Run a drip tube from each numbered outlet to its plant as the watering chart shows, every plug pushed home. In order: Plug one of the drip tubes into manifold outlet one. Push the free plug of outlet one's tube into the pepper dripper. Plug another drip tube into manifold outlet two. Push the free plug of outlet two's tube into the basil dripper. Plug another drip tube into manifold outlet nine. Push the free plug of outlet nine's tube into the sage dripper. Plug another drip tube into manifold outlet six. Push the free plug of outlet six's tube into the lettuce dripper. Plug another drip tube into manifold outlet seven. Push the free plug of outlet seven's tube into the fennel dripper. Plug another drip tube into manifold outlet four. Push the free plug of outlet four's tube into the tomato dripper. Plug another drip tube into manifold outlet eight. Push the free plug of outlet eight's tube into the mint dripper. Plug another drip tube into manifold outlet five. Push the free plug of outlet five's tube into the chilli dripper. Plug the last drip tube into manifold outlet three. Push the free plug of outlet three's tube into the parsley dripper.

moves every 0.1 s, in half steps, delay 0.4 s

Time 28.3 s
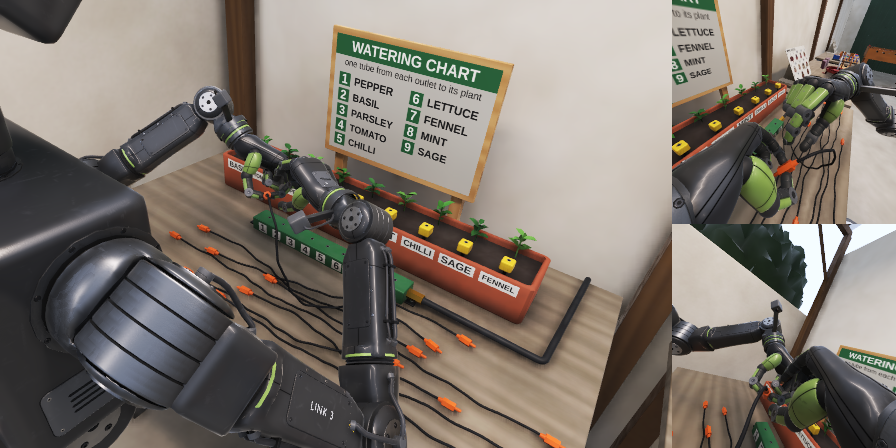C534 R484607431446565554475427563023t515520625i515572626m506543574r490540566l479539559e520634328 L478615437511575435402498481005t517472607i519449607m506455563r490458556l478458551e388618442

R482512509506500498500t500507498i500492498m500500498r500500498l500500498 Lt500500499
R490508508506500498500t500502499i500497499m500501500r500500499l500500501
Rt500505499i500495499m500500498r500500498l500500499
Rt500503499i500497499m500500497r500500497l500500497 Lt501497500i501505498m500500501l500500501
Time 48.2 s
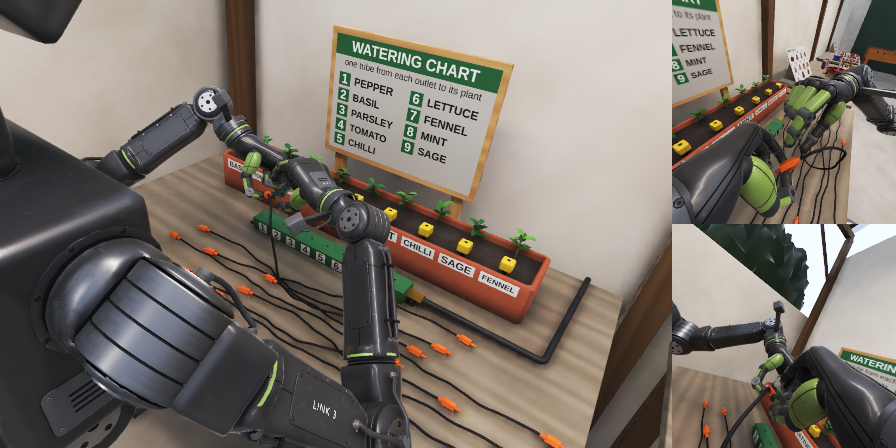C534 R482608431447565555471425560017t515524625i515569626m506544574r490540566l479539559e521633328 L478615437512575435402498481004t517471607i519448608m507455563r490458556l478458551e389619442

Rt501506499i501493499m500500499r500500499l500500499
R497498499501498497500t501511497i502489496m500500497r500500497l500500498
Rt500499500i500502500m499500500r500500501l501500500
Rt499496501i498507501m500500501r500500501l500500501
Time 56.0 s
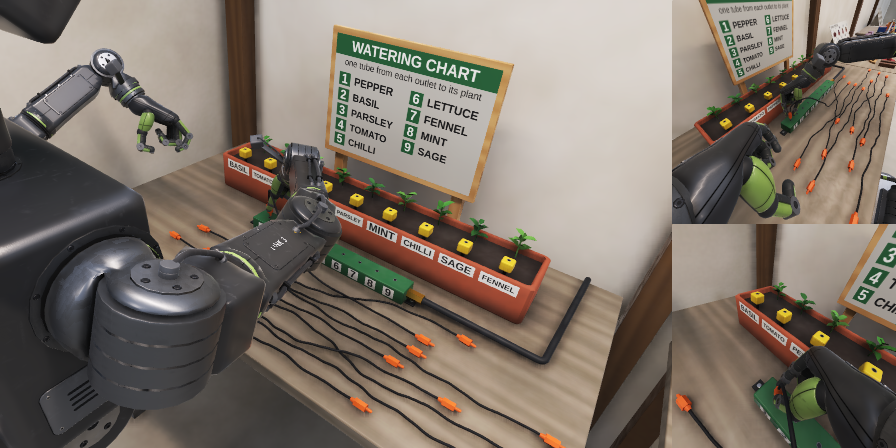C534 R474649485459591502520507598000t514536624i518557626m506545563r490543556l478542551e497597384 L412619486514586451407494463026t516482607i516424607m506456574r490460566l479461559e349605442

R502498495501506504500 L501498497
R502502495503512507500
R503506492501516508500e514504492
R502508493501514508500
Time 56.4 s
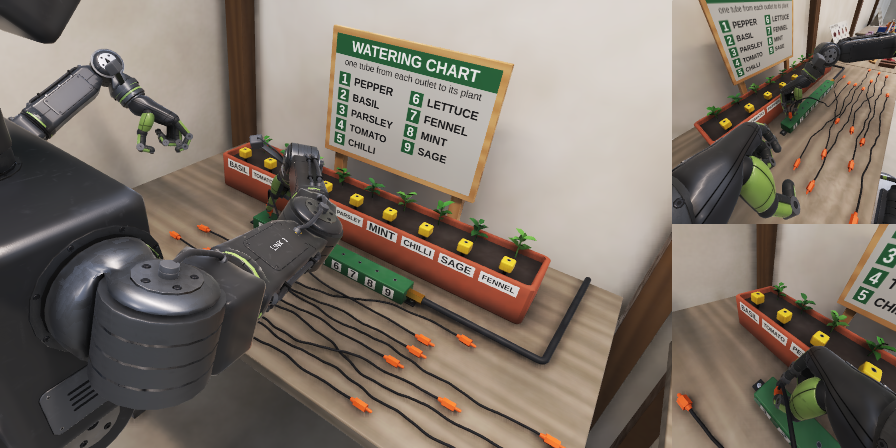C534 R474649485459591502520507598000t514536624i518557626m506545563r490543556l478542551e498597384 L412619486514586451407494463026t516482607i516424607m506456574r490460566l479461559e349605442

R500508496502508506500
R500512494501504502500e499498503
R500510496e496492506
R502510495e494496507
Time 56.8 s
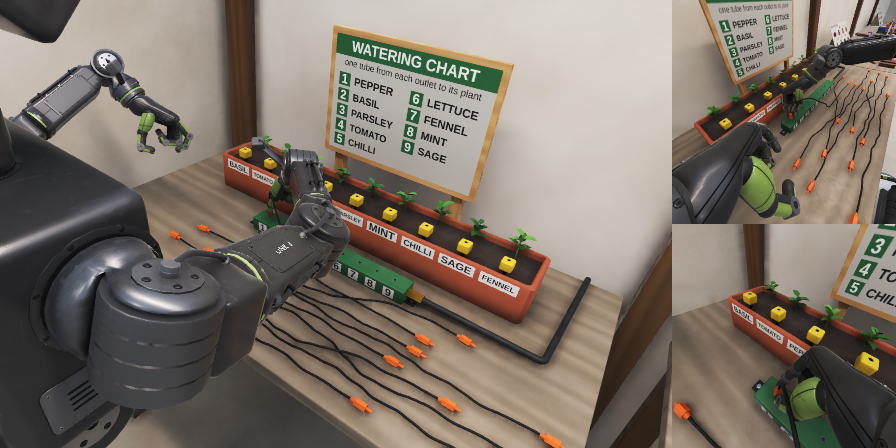C534 R474650485454589508529507595000t514536624i518557626m506545563r490543556l478542551e501599382 L412619486514586451407494463026t516482607i516424607m506456574r490460566l479461559e349605442

hold
hold
R500506496
hold
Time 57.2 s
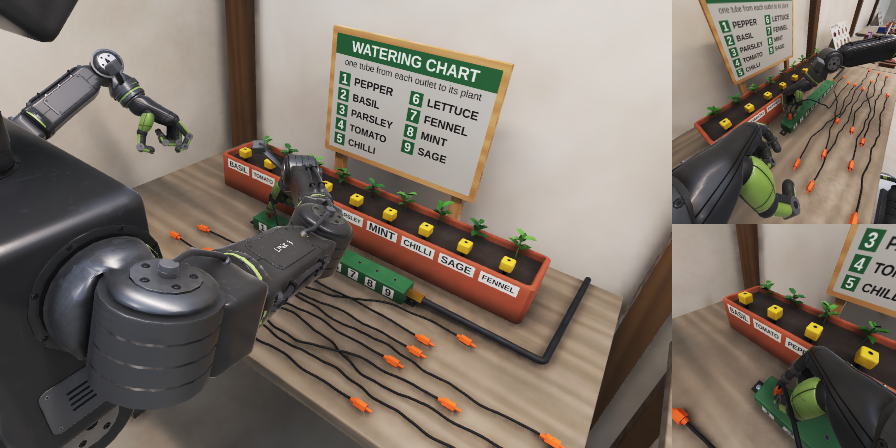C534 R474652485453588509531507595000t514536625i518557626m506545563r490543556l478542551e502598382 L412619486514586451407494463026t516482607i516424607m506456574r490460566l479461559e349605442

hold
hold
R500510494t503525490i502475489
R499516492t504530487i504471485
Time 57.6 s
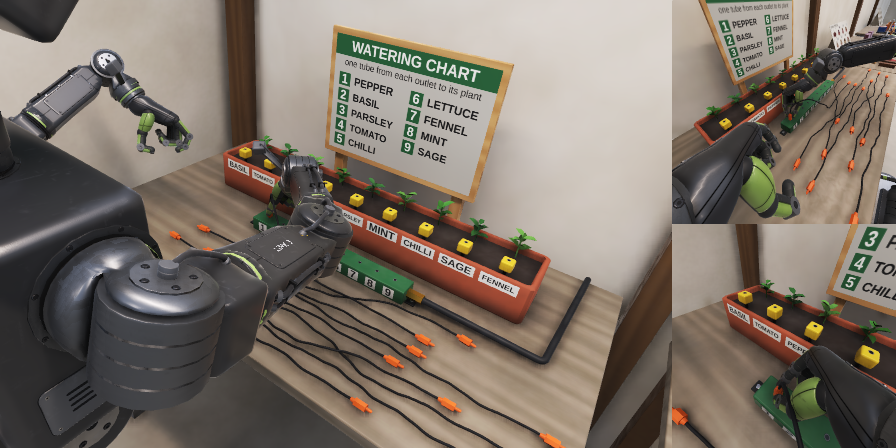C534 R474652485453588509531506595000t514536625i518557626m506545563r490543556l478542551e502598382 L412619486514586451407494463026t516482607i516424607m506456574r490460566l479461559e349605442

R501524491t504530486i504470484
R501530491497500499500
R500532489t504531486
R500526489
R501520491
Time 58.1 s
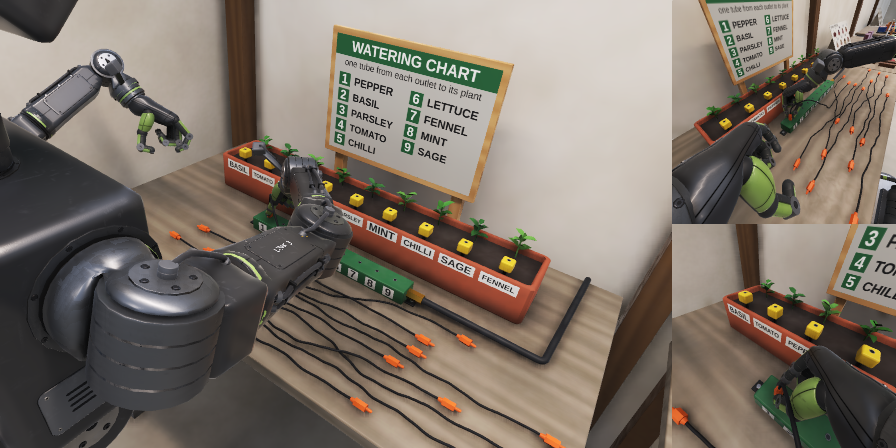C534 R474652485453588510531506595000t514535625i516557626m506545563r490543556l478542551e501598382 L412619486514586451407494463026t516482607i516424607m506456574r490460566l479461559e349605442

R501514491
R502508493
R502502495
L500496496
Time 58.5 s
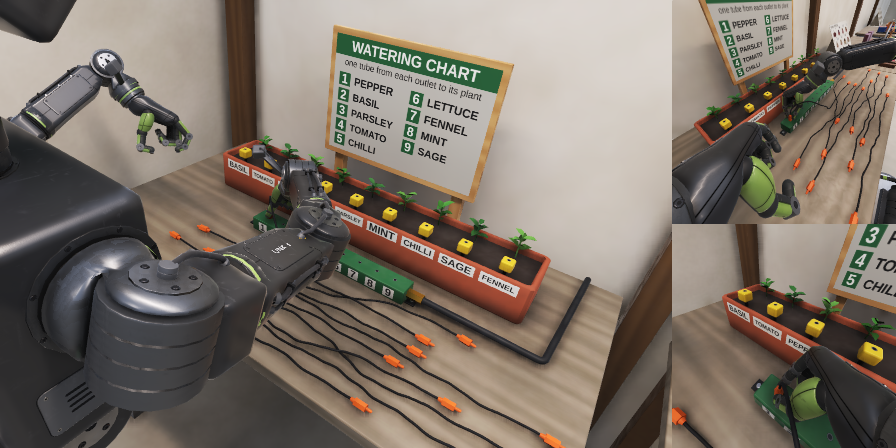C534 R474653485453588510531506595000t515536624i516557626m506545563r490543556l478542551e501599382 L412619486514586451407494463026t516482607i516424607m506456574r490460566l479461559e349605442

hold
hold
hold
R502500493t504528488i505473487
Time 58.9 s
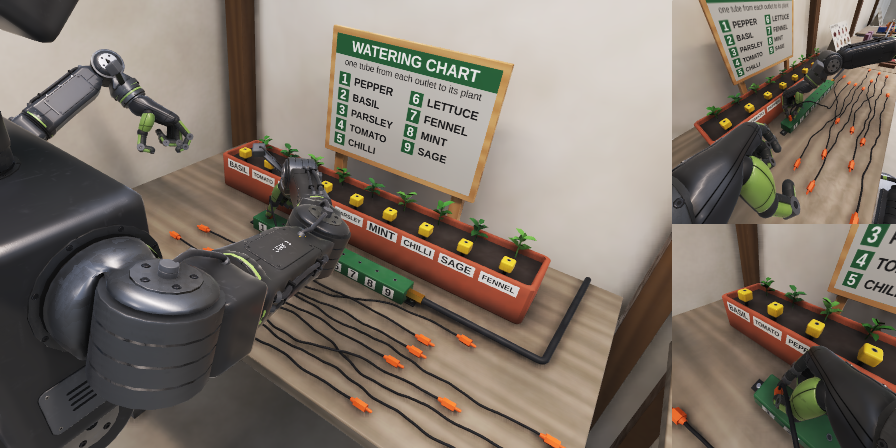C534 R474653485453588509531507595000t514535624i516557626m506545563r490543556l478542551e501599382 L412619486514586451407494463026t516482607i516424607m506456574r490460566l479461559e349605442

R502496493t504527489i505474488e500490504
R502494495t504525490i504475489e500488504
Rt504524491i504476490e498490505
Ri504477490
Rt503523491
hold
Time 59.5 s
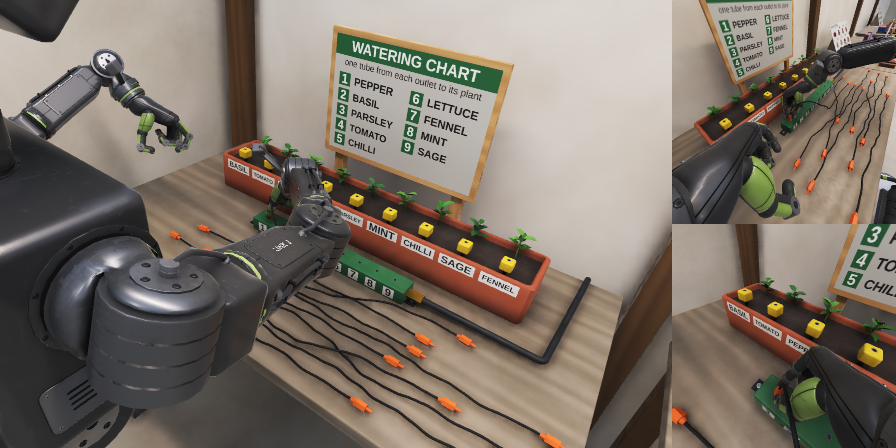C534 R474653485454588509531507595000t514536624i516557626m506545563r490543556l478542551e501597382 L412619486514586450407494463026t516482607i516424607m506456574r490460566l479461559e349605442

Ri504478490
Rt503517494i503483493
Rt501506498i501494498
R500496496t500499500i500501500
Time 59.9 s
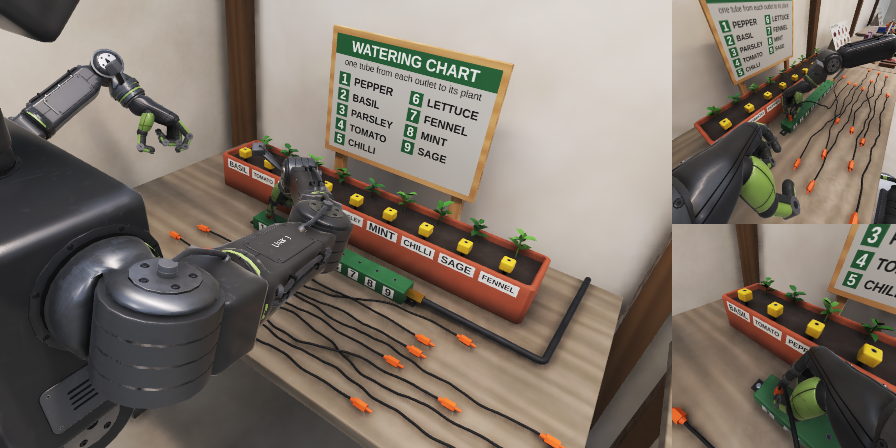C534 R474653485454588509531507595001t514535625i516558626m506545563r490543556l478542551e502597383 L412619486514586451407494463026t516482607i516424607m506456574r490460566l479461559e349605442

R501494497t500497500i500503500
R503492497t500495500i499505500
R507482495t501484499i499516499m500499505r500498504l500498504
R512470491t501486499i499514499m500499504r500499503l500499503
R515448490t501491500i500509500m500499508r500498507l501498506
R519430488t500499500i500502500m500500506r500500504l501499504
R520412486499500496500m500500506r500500504l500500503
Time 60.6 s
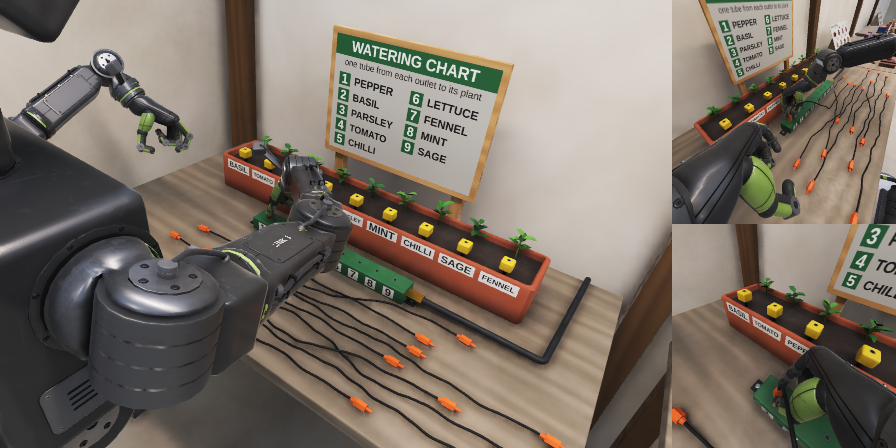C534 R475651485454588509531507595011t514529625i515564626m506544563r490543556l478541551e502596383 L412619486514586451407494463026t516482607i516424607m506456574r490460566l479461559e349605442

R521404481496500491500t500501500m500500502r500500502l500500502
R526402473494500485500m500500502r500500502e528434495
R530408467492500480500m500500502e526430490
R528424468492498480500r500500502l501500501e517438493
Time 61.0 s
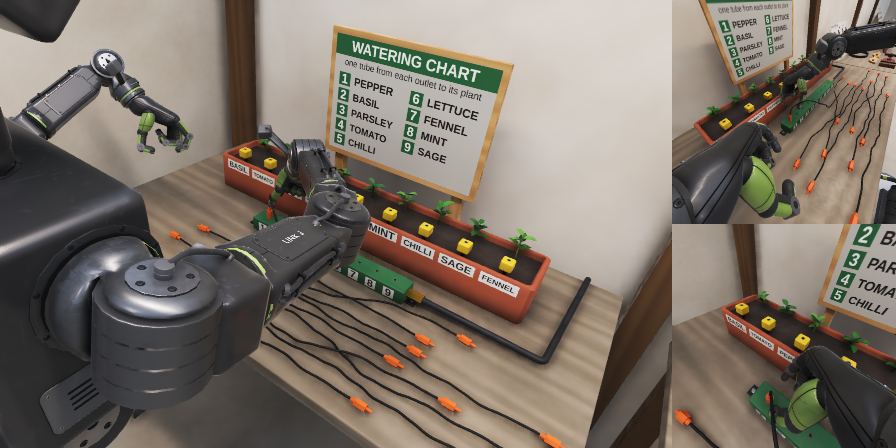C534 R479638483455589508532507595023t515520624i515573626m506543572r490541563l478539557e509589381 L412619486514586451407494463026t516482607i516424607m506456574r490460566l479461559e349605442

R520444475494498485500
R511470485496500491500r500499501
Rl500500501
hold
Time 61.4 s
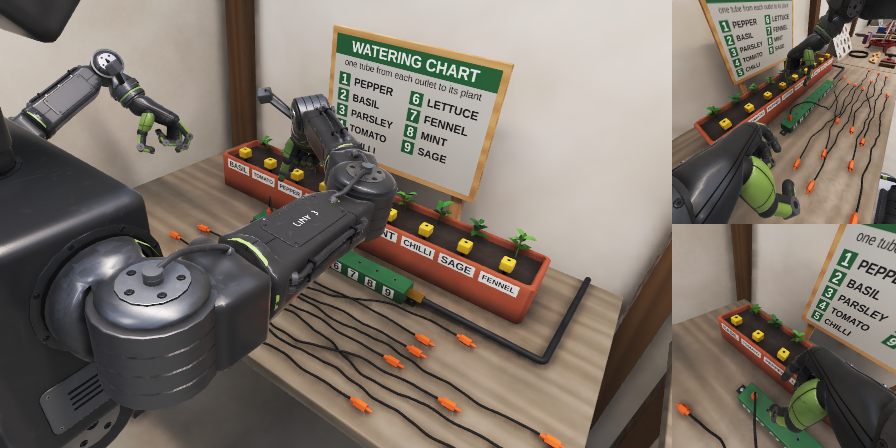C534 R485619478467594504533507594023t515520624i515573625m506543574r490541565l478539559e516575378 L412619486514586451407494463026t516482607i516424607m506456574r490460566l479461559e349605442

hold
hold
R500496496
Rt500499500i500501500
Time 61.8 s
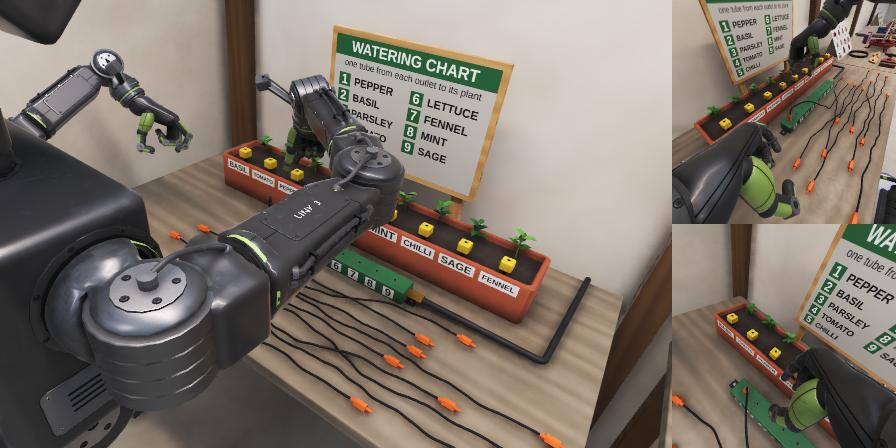C534 R487615476471596502533507594023t515520624i515573625m506543574r490540566l479539560e516572378 L412619486514586451407494463026t516482607i516424607m506456574r490460566l479461559e349605442

Rt500493501i499509501
Rt500481502i499521501
Rt500472500i500527499
Rt501474497i501523497
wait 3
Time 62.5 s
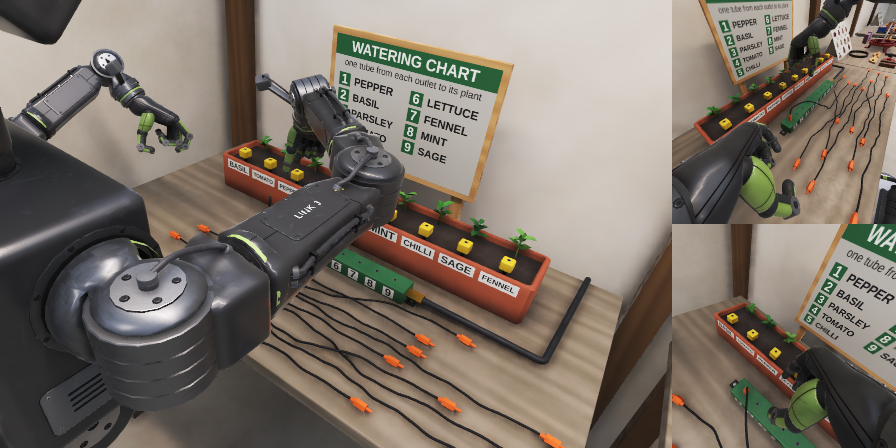C534 R487615476471596502533507594042t514508626i514588627m506543574r490540566l479539560e517572378 L412619486514586451407494463026t516482607i516424607m506456574r490460566l479461559e349605442

hold
hold
hold
hold
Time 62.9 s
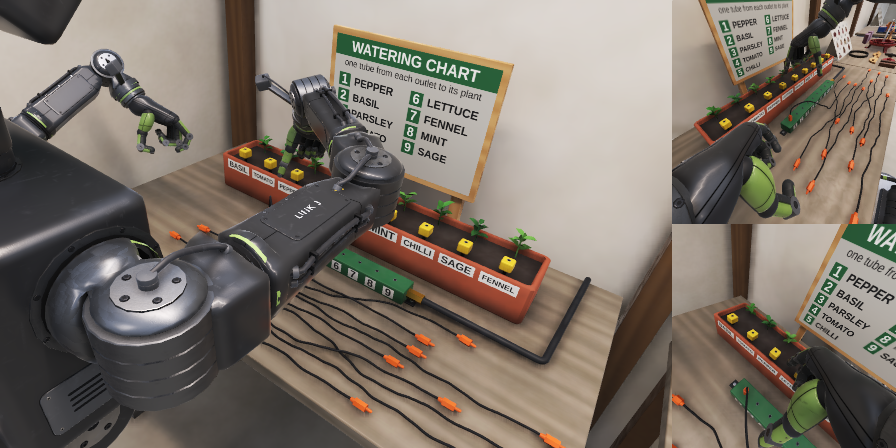C534 R487615476471596503533507594072t515488623i515605624m506543574r490540566l479539560e517572378 L412619486514586451407494463026t516482607i516424607m506456574r490460566l479461559e349605442

Lt501500501i500499503
Lt501504508i498493511
Lt503514515i498482516
Lt499524515i499477513
Lt499525509i501482507
hold
Lt499507500i501495500
Lt499503499i500497499
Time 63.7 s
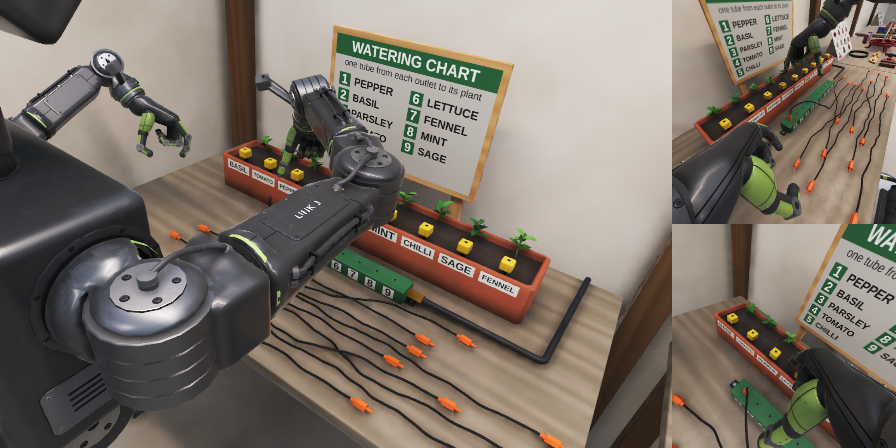C534 R487615476471596503533507594072t515487623i515605624m506543574r490540566l479539560e517572378 L412619486514586451407494463048t518495621i514406623m506456574r490460566l479461559e349605442

hold
hold
hold
hold
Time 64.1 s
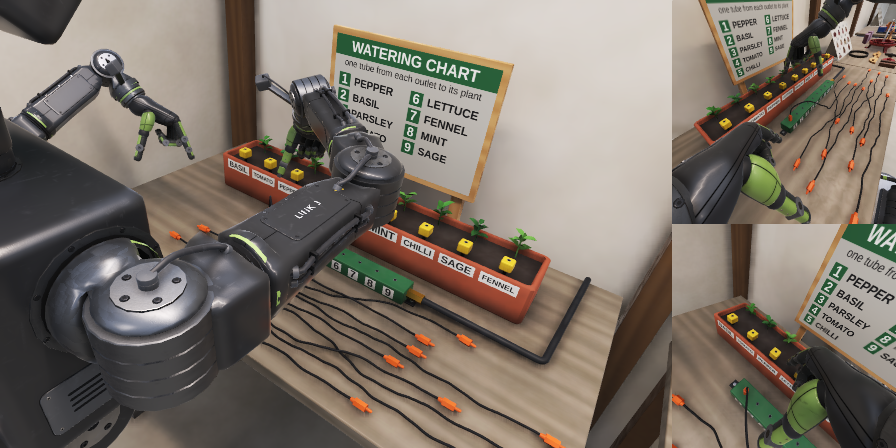C534 R487615476471596503533507594072t515487623i515605624m506543574r490540566l479539560e517572378 L412619486514586451407494463070t516512623i515397624m506456574r490460566l479461559e349605442

hold
R516498475499502498500t500516502i500486502 L518492485503502492500t500488502i500510501
R532500451497504497500t500517500i500483500 L538486472509504484500t500485502i500512501
R550500431494506496500t500514500i500488500 L558480460514506475500t500486501i500512500
R558500417494508496500t500508501i500494501m500500499r500500499l500500499 L568476454516506470500t500492500i500510499
R562500411492508495500t500501500i500499498m500501500r500500501l501500500 L571476451517508467500i500511500
R561502410492508495500t500503499i500498500m500501500r500500501e554486434 L571476451517508466500t500498498i500513500
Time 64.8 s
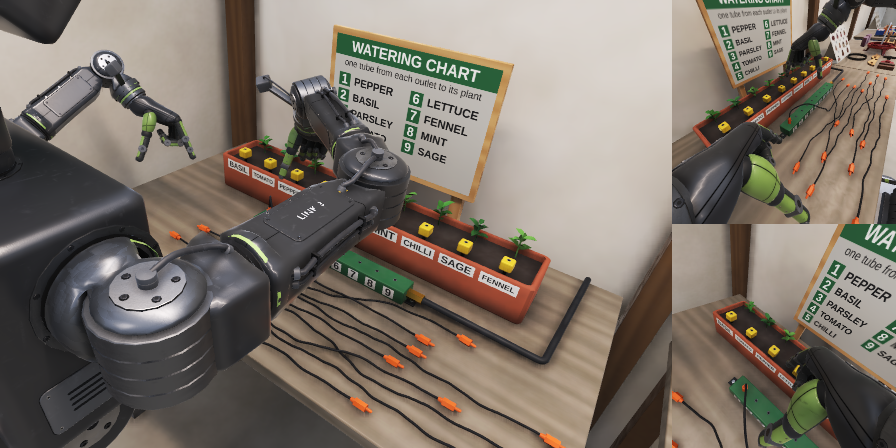C534 R490615471473596502534508594054t516499624i515593626m506543574r490540566l479539560e521572374 L416618483518586453407500464059t515505624i515406626m506456574r490460566l479461559e348607441

R561502410492508495500t500508500i500491499m500500499r500500499l500500499 L571476451517508466500t500491499i500512500
R563502409492508495500t500516500i501484500m500500497r500500497l500500497 L573476450517508466500t500488500i500505500
R564502411492508495500t500518499i501481498 L573476450517508466500t500488500i500504500
R564506411490508495500t501514499i501488498m500500497r500500497l501500497 L573478450517508467500t500500501i500501500
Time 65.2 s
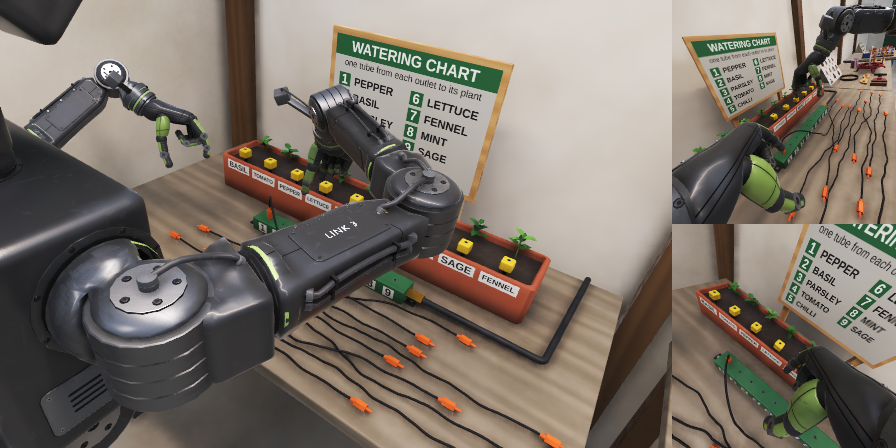C534 R503616453476597499541511591045t516506624i515588624m506544574r490540566l479539560e535570360 L432613474536585463408527472043t515496624i515419625m506456574r490460566l479461559e350616437

R564510411490508495500t501507499m500500497r500500497l501501498 L574478452517508467500t500498500i500507499m500500499r500500499
R562514411492508495500t499482498i499519499m500500503r500500503l500500503e525498426 L572480453517508467500t500497500i500502500m501500500r500501500
R562516411492508495500t499486501i499513501m500500503r500500503l500500503e522496418 L566480455514508471500m500500501
R562516411492508495500t500495501i500504500m500499500r500501500l500500501 L556482463513506473500t500495500m500500501
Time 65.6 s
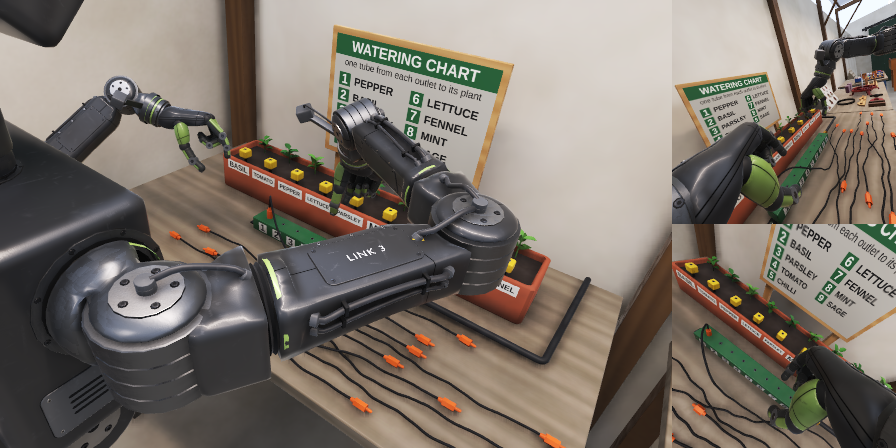C534 R517617433480598495547514587019t516523623i516569623m506544571r490540563l479539557e544570343 L449608464555578470416552483028t515484624i515426625m506456574r490460566l479461559e358625433

R560518412491508493500t502492499i499507500m500500502r500500501l500500501 L537490475508504482500t500495499i500504499m500500499r500500499
R558518413491508493500t500493498 L518494485505502490500t500498500i500499500m500500499r500499500
R557520415492508495500t502491498r500500502 L506496493m499500500
R555524421492508495500t499497499i500503499r500500501 Lm500500501
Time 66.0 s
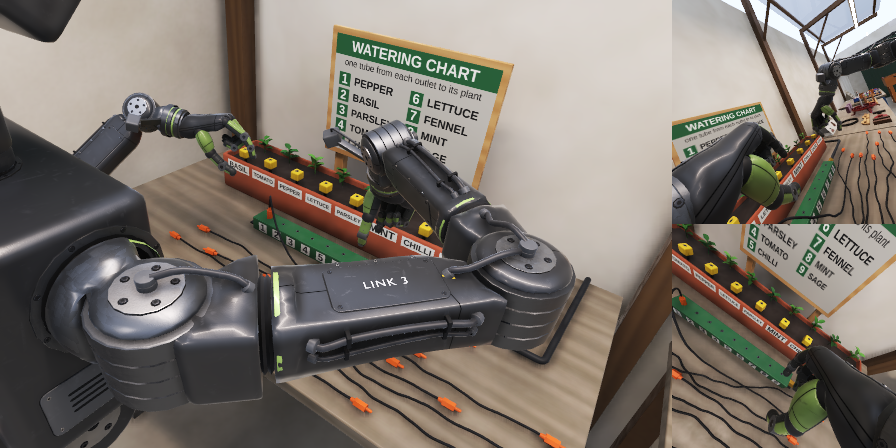C534 R531621414483598490553518583036t515512624i515581623m506544573r490540565l479540558e549570324 L464604455569568475429571494024t515482625i515428625m506456575r490460566l479461559e368632429

R543538440494506496500t502499500
R527554459495504498500t499500500
R512570480t501500500e499514487
R503580492499500498500t499500500
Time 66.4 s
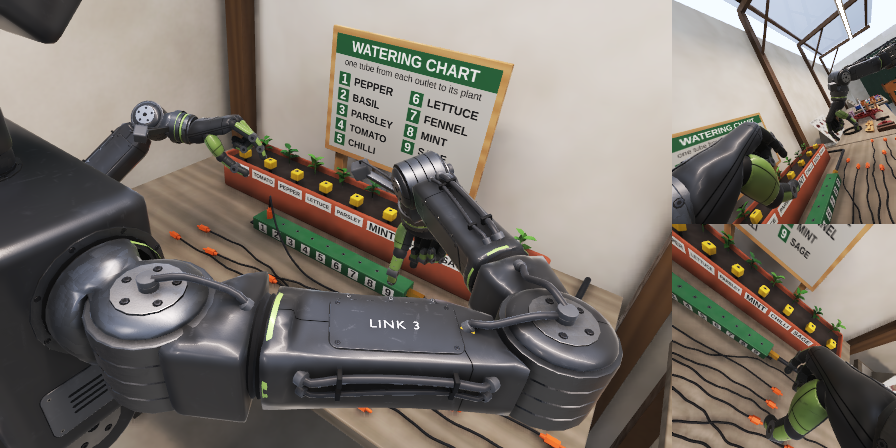C534 R544625395487598485559520578046t517505622i515588623m506544574r490540566l479539559e550572307 L467603453572565476433574497023t515480624i516427625m506457574r490460566l479461559e370634427

R499576498t497500499
R497562499
R498538501t498500500
R497520499
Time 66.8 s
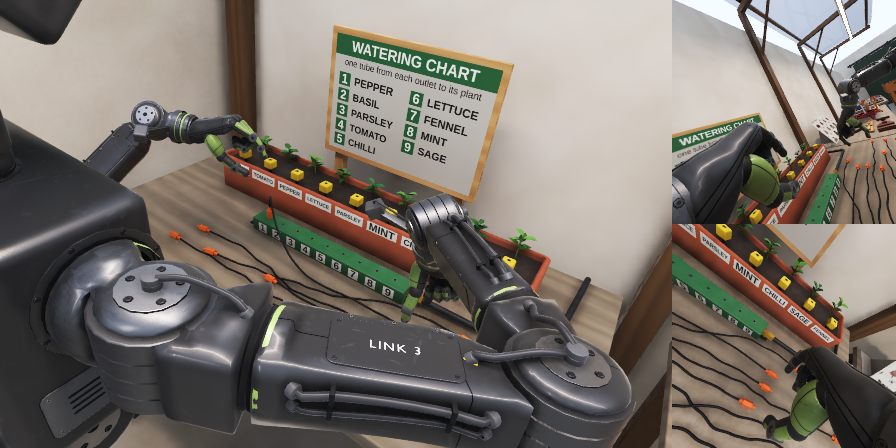C534 R548641389488598483560521577046t517505622i515588622m506544575r490540566l479539559e549576303 L467603453572565476433574496023t515480625i515427625m506457574r490460566l479461559e370634428

Rt501500500
R497500499
hold
Rt499500500 L497498499
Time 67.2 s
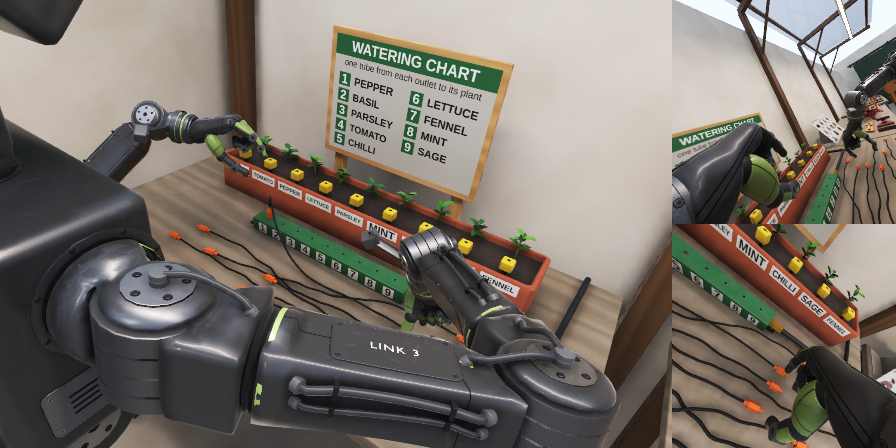C534 R548651389488598483560521577046t514505622i515588622m506544575r490540566l479539559e549580304 L467603453572565476433574496023t515480625i515427625m506457574r490460566l479461559e370634428

hold
Rt500499500
hold
hold
R498498501 L496498500
R497498503
Rt500501500
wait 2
R499508492
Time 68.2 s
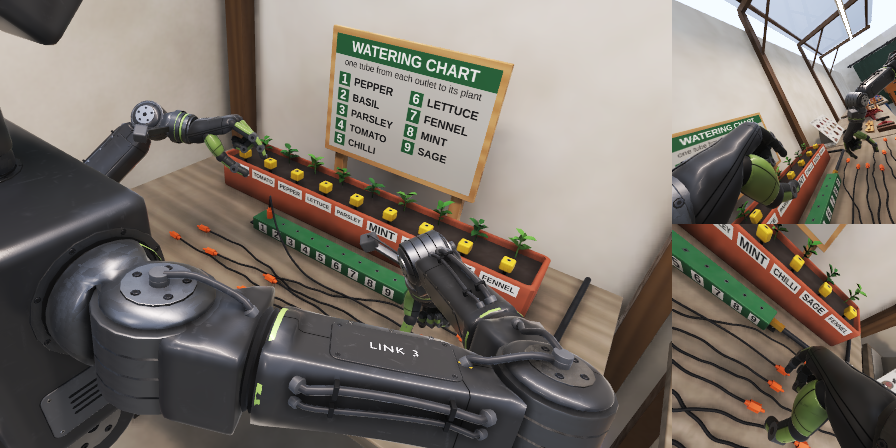C534 R548651390488598483560521577046t515505621i515588622m506544575r490540566l479539559e549580305 L467603453572565476433574496023t515480625i515427625m506457574r490460566l479461559e370634428

R501522487500498500500
R501532487
R500534489500498500500
R500530494
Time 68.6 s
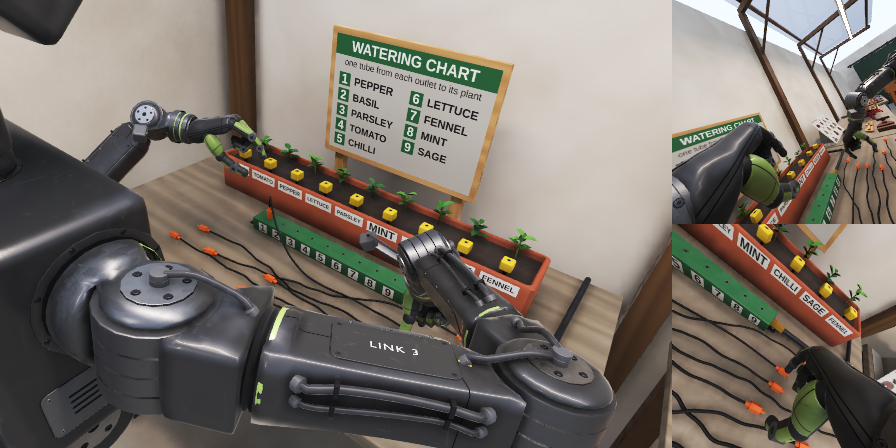C534 R548652389488598483560521577045t515506621i515588622m506544575r490540566l479539559e549580305 L467603453572565476433574496023t515480625i515427625m506457574r490460566l479461559e370634428

R497526497
R494516496496500501500
R492506490493500505500
R489496483495500504500
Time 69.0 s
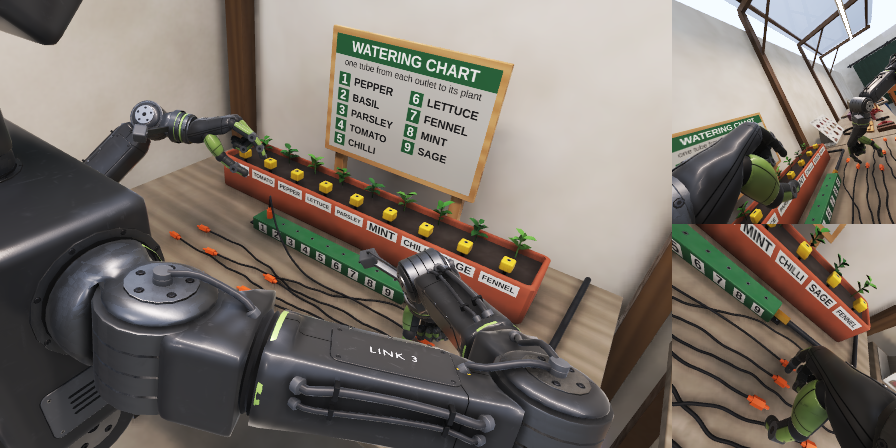C534 R548659387488598483559521578045t515506621i515588622m506544575r490540566l479539559e549583304 L467603453572565476432574496023t515480625i515427625m506457574r490460566l479461559e370634428

R486490480495500504500 L497498499
R487482484 L497498499
R489476489
R493476494e500486496
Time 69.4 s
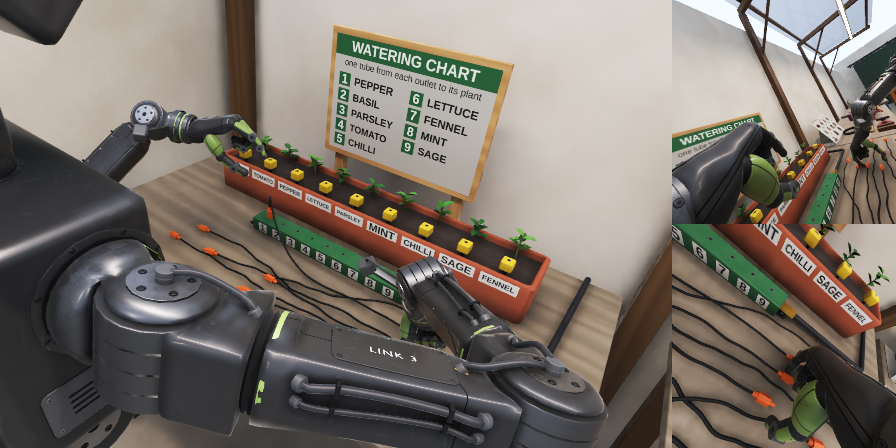C534 R547662385486597479558525577045t515506621i515589622m506544575r490540566l479539559e549583304 L467603454572565476433574496023t515480625i515427625m506457574r490460566l479461559e370634428

R497482499
R500490500
hold
hold
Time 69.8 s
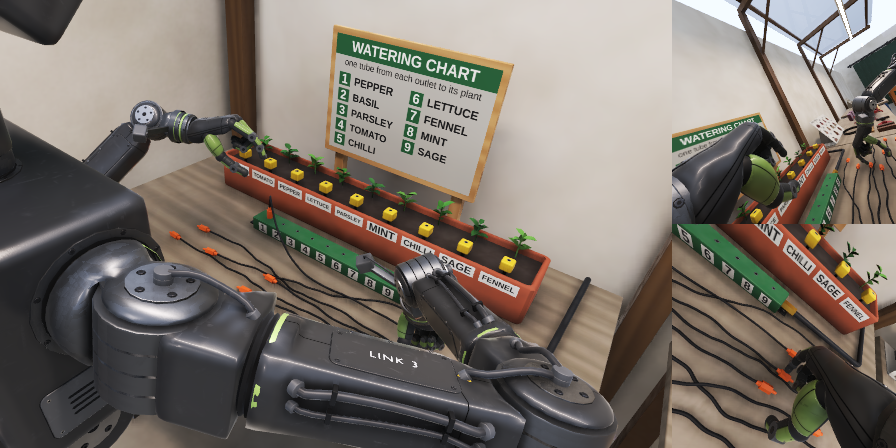C534 R544658383484596478558527577045t515506621i515589622m506544575r490540566l479539559e549581301 L467603454572565476433574496023t515480625i515427625m506457574r490460566l479461559e370634428

hold
R506476510507500495500t501505495i501490487
R518452525513500490500t501512486i501488485
R527434537518500486500i501491489
R529428542521498483500t500504497i500500502m500500499
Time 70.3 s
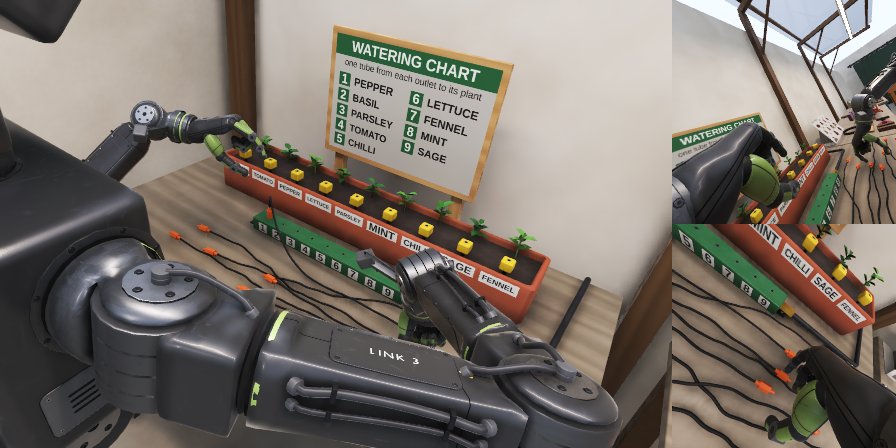C534 R545657383484596478558527577045t515506621i515589622m506544575r490540566l479539559e549581301 L467603454572565476433574496023t515480625i515427625m506457574r490460566l479461559e370634427

R525448537519498484500t500500497i500499499m500500499
R520482529516500487500t500498500i500501499
R513526516510500494500t500504497i501496496m500500499r500500499l500500499
R505558507t500509498i501493497m500500497r500500497l500500497
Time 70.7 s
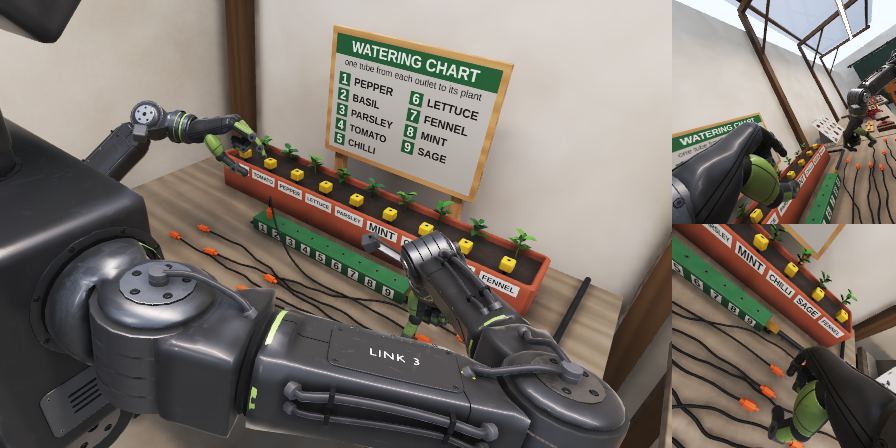C534 R551644391494599491560511580029t516517609i516577610m506544574r490540566l479539559e549578300 L467603454572565476433574496023t515480625i515427625m506457574r490460566l479461559e370634427

R500566500502500499500t500499500i500501500m500500501r500500501l500500501e501516513
R497556499t500504497i500497498m500499500r500500499l501500500e500516511
R497532499t500497499i499503501m500500502r500500502l500500502e499514509
R497516499i500501500m500500501
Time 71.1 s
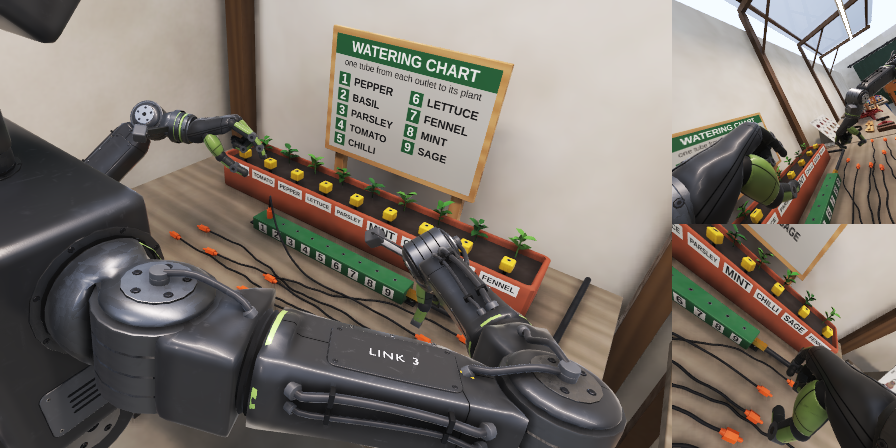C534 R554648395499600498560502580025t516519608i516574608m506544573r490540565l478539558e549581302 L467603454572565476433574496023t515480625i515427625m506457574r490460566l479461559e370634427

Rl500500501
hold
hold
R504508500t501505500i501495500
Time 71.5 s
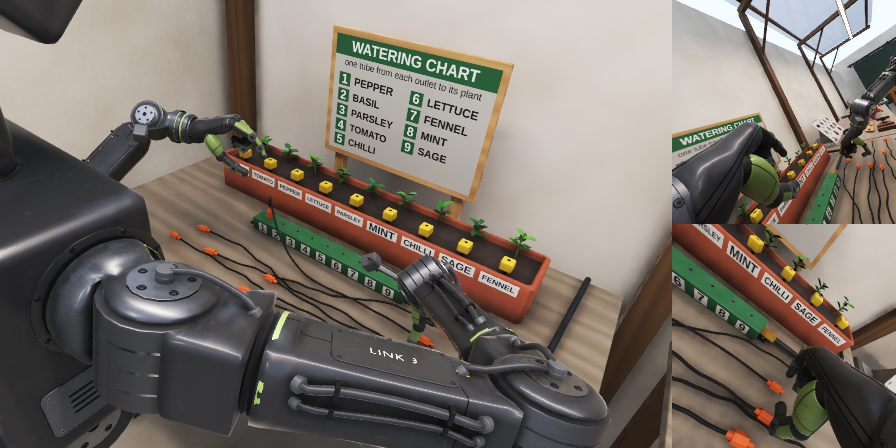C534 R554657395500600499560501580024t516520607i516574608m506544574r490540566l478539559e549583304 L467603454572565476433574496023t515480625i515427625m506457574r490460566l479461559e370634427

R510520505
R514530508i501495500
R516534509i500495500
R511530506i500495500
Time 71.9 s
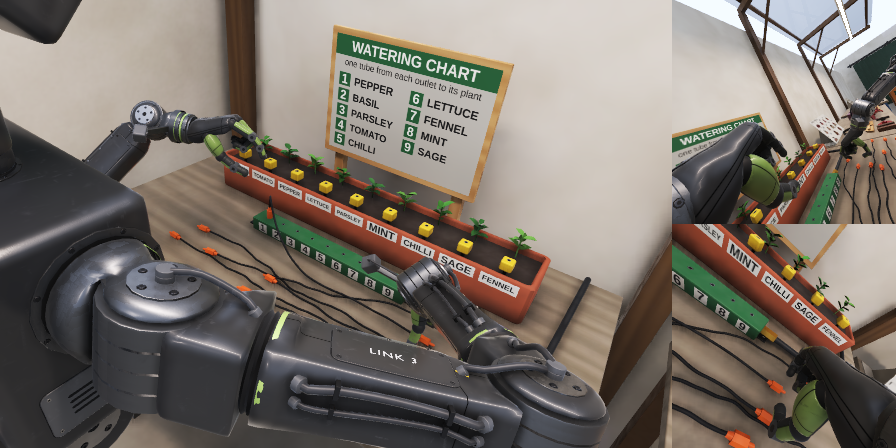C534 R555658395500600499560501580025t516519607i516575608m506543574r490540566l479539560e549584304 L467603454572565476433574496023t515480625i515427625m506457574r490460566l479461559e370634427

R505526502t500502500i500495500
R501520502t501503500i501495500
R499516498499500498500t501504500i501495500
Rt501504500i501495500
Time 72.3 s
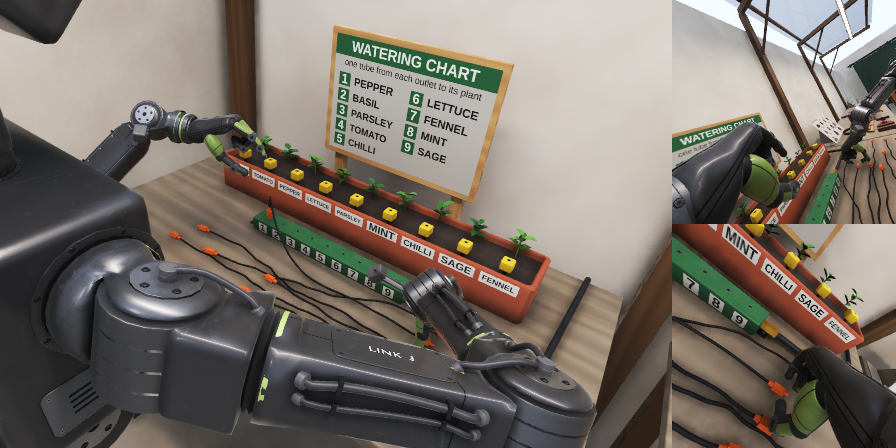C534 R558665397500600498560501580017t517524607i517568608m506543574r490540566l479539560e549587307 L467603454572565476432574496023t515480625i515427625m506457574r490460566l479461559e370634427

Rt501504500i500495500
Rt501504500i500495500
Rt501503500i500495500
Rt501502501i501495500
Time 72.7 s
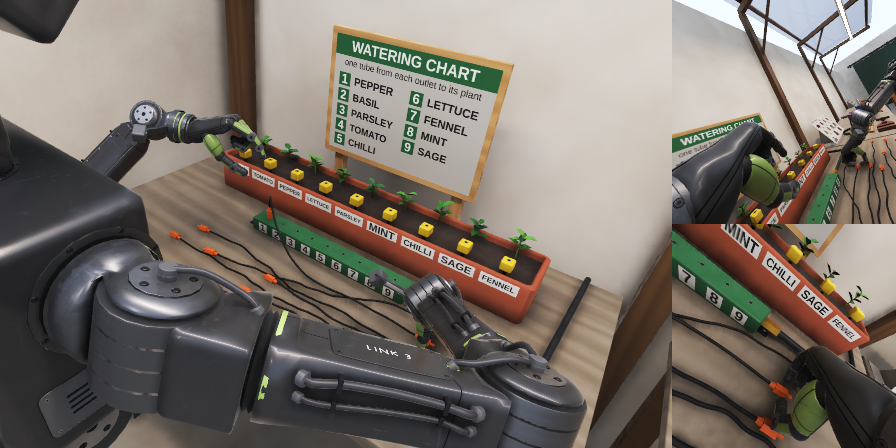C534 R559667398500600498559501580011t516527606i518562608m506543574r490540566l479539560e549588309 L466603454572565476433574496023t515480625i515427625m506457574r490460566l479461559e370634427

R496504495t500499500i500499499
Rt501503498i501497498m500500499r500500499l500500499
Rt501504497i501496497m500500497r500500497l500500497
Rt501506498i501494498l501500497
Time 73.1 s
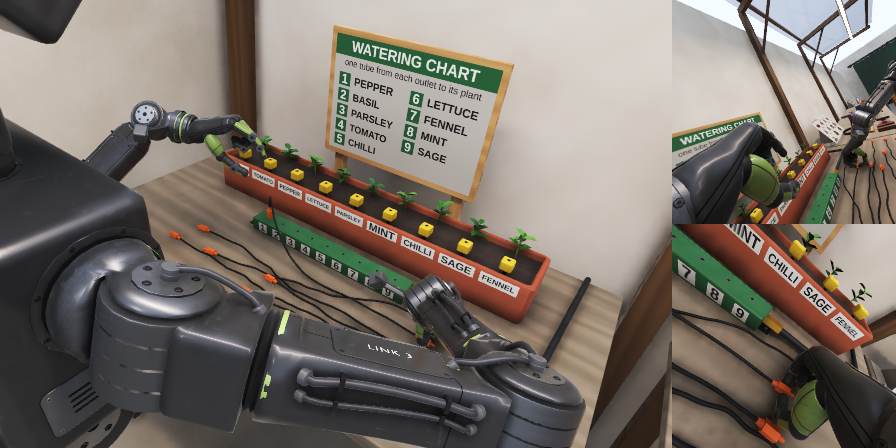C534 R559668398500600498559501580004t517531606i518558608m506543574r490540566l479539560e548588308 L467603454572565476433574496023t515480625i515427625m506457574r490460566l479461559e370634427

Rt500505498i501493498m500500497r500500497
Rm500500497r500500497l501501498
Ri501493497m500500497l500500498
Rt500505497i501492496m500500497r500500497l500500498
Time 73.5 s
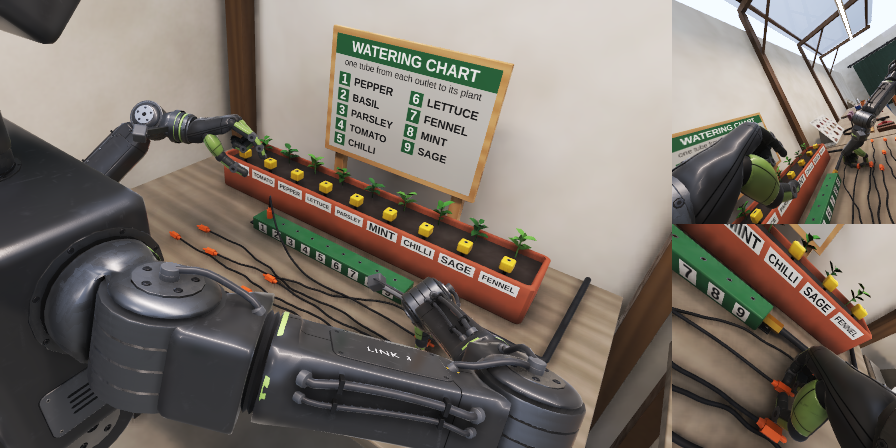C534 R559669397501600499559501580003t518533605i519558607m506544572r490540564l479539557e548589308 L466603454572565476433574496023t515480625i515427625m506457574r490460566l479461559e370634427

R499502498m500500497r500500497l500500498
R499496498
R497488499m500500497r500501498l500501498
R493470503501496504500
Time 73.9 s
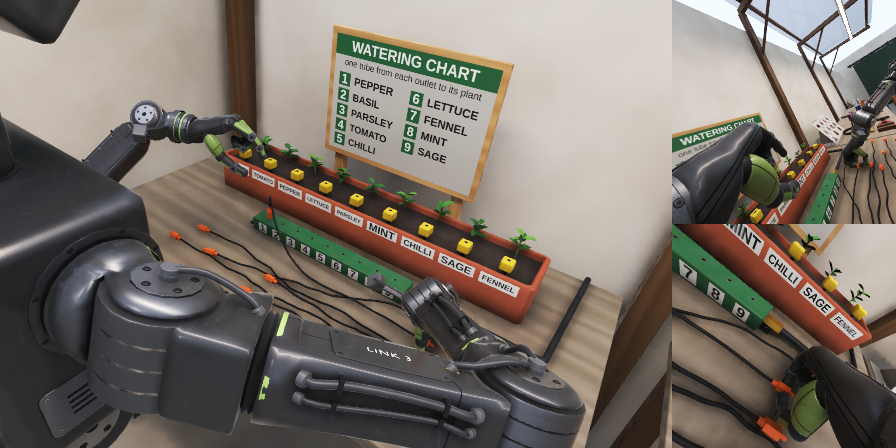C534 R558668397501600499559501580002t517534606i518558608m506544568r490540561l479540555e548589308 L466603454572565476433574496023t515480625i515427625m506457574r490460566l479461559e370634427

R481452507503492507500
R466432513502486512500m500501498r499501498l500501498e505466496
R454418520503480518500
R444418526502476521500
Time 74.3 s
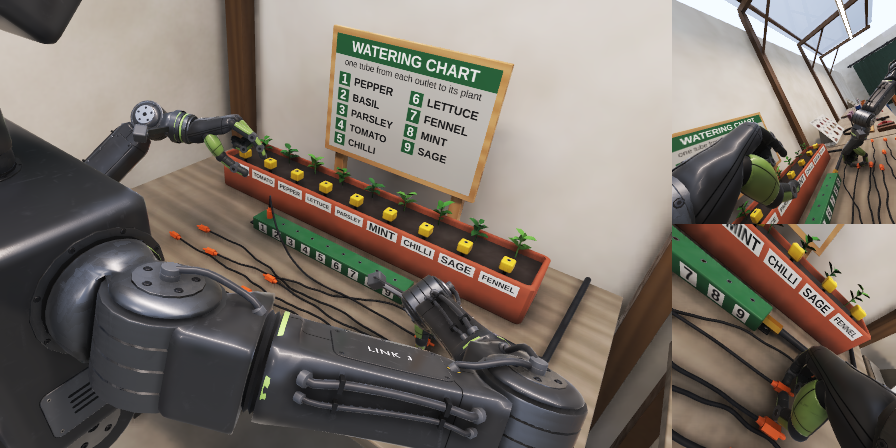C534 R558666398499600499558501581002t517534606i518557608m506544565r490540558l479540553e549587307 L467603454572565476433574496023t515480625i515427625m506457574r490460566l479461559e370634427

R435426532502474523500r500502499
R426438535504474522500
R416448539504474522500
R411456541505474524500
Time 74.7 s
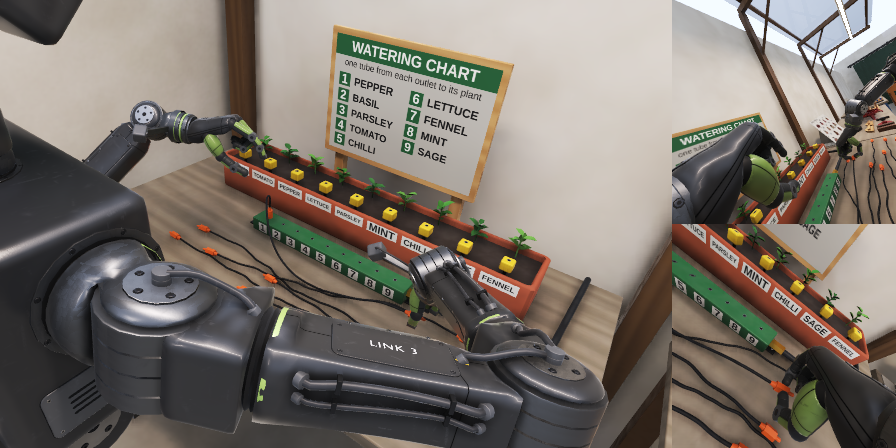C534 R548650402487599500546506588002t517534606i518557608m506545563r490541556l478541551e549581307 L467603453572565476433574496023t515480625i515427625m506457574r490460566l479461559e370634428

R412460543505476524500e499496552
R412462543502476523500
R410460544502476523500
R409462542504474522500
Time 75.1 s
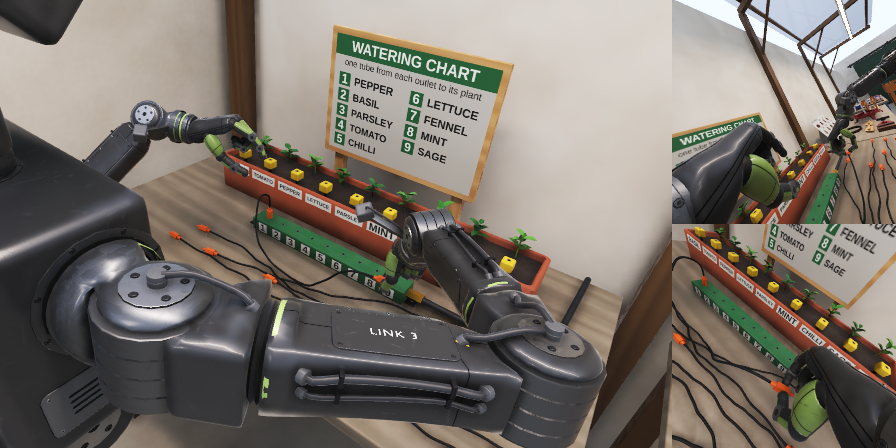C534 R530639411470596499527509596002t517534606i518557608m506545563r490543556l478541551e550579313 L467603454572565476433574496023t515480625i515427625m506457574r490460566l479461559e370634428

R409460542504474522500
R409460542504476522500e485510566 L499498492
R409462542504476522500e481510567 L501500485
R412462543504476522500e477514567 L505502470
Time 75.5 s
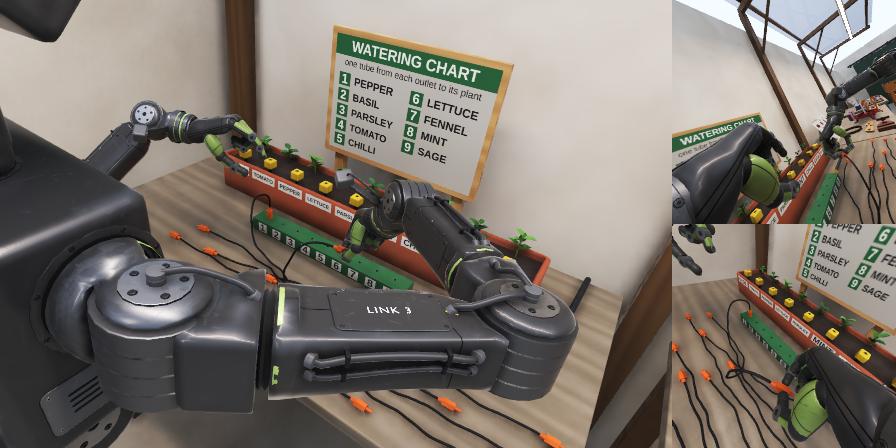C534 R510630421455589494506510599002t517534606i518557608m506545563r490543556l478541551e549579326 L467603454572565476433574496023t515480625i515427625m506457574r490460566l479461559e370634427

R415462542504476522500e471520569 L509504456
R429468532503480518500e473516558 L511506451
R447476523503486514500 L513508452
R468484512 L511506463
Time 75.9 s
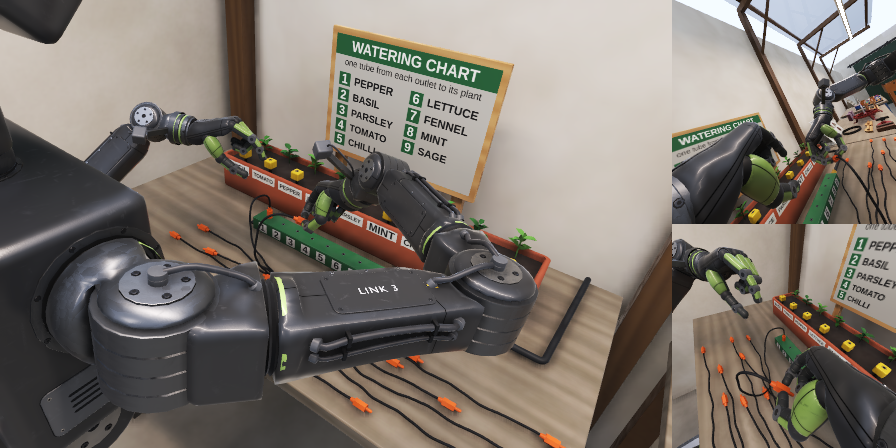C534 R490622430443581487486507599002t518534606i518557608m506545563r490543556l478541551e545582341 L467604450572565476432574496023t515480625i515427625m506457574r490460566l479461559e370635426

R488494502501498504500 L508502477
L504500488
hold
hold
